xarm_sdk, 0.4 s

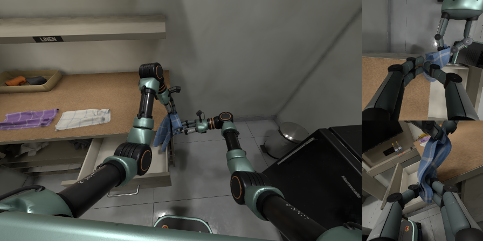R 555 50 851, -8 96 -28, 95 -1 -32, 0, tips 0 -5 146, 12 5 147, -12 5 148. L 619 97 924, 11 -27 -95, -98 -18 -6, 0, tips 0 12 147, 12 -5 147, -12 -4 147. Base. Head 5 50. Camera 131 7 1431, 64 6 -77, 9 -100 0
right.set_servo_cartesian([554.8, 50.1, 850.5, -130.9, -65.0, 43.1])
right.set_gripper_position(0)
right.move_thumb(0.0, -5.4, 145.9)
right.move_index(11.5, 4.9, 147.1)
right.move_middle(-11.5, 4.7, 147.7)
left.set_servo_cartesian([618.8, 96.7, 924.4, -176.2, -16.9, -80.5])
left.set_gripper_position(0)
left.move_thumb(0.0, 11.5, 146.5)
left.move_index(11.5, -4.7, 147.3)
left.move_middle(-11.5, -4.5, 147.1)
base.move(0.0, 0.0, 0.0)
head.move(5.0, 50.0)

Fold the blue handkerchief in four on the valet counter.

right.set_servo_cartesian([553.4, 39.3, 864.9, -136.9, -65.3, 47.5])
right.set_gripper_position(3)
right.move_thumb(0.0, 21.0, 129.5)
right.move_index(11.5, -16.1, 135.7)
right.move_middle(-11.5, -17.6, 135.3)
left.set_servo_cartesian([609.9, 90.8, 943.1, -174.1, -22.6, -81.2])
left.set_gripper_position(4)
left.move_thumb(0.0, -17.0, 129.8)
left.move_index(11.5, 17.5, 135.4)
left.move_middle(-11.5, 17.0, 135.4)
base.move(0.0, -0.2, 0.0)
